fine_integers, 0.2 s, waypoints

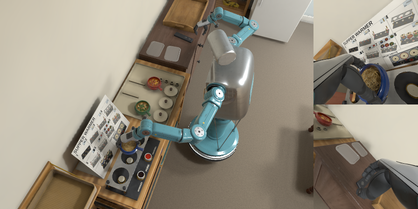R 355 -438 178, 0 0 -100, 99 16 0, 37, tips 15 21 124, 24 73 125, 7 73 125. L 506 668 198, 0 -1 -100, -89 -46 1, 93, tips 14 11 123, 21 -98 126, 4 -98 125. Base. Camera 165 1256 1579, 17 -54 -82, -94 -33 3
35531,-43780,17791,20291,23956,-3,3718,1529,2072,12416,2400,7281,12499,682,7298,12510,50596,66844,19754,26807,-16216,18,9349,1397,1056,12346,2110,-9817,12568,387,-9769,12511,0,0,0

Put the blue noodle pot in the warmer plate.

35508,-43809,17785,20292,23958,-1,3743,1540,2049,12417,2396,7303,12508,679,7304,12506,50539,67350,19254,26960,-16105,31,7891,1490,-2046,12746,2037,-8013,12820,485,-8271,12509,0,19,0
